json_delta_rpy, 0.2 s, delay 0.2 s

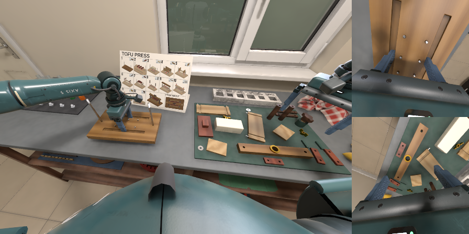R 329 -431 218, 0 1 -100, 85 52 1, 110. L 491 195 67, -1 1 -100, -99 17 1, 73. Base. Camera 110 -6 484, 69 -6 -72, -8 -100 0

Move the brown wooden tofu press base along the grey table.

{"left": {"position": {"x": -7.5, "y": -39.0, "z": -6.0}, "rotation": {"roll": 0.1, "pitch": 0.0, "yaw": -0.3}, "grip": 0.57}}
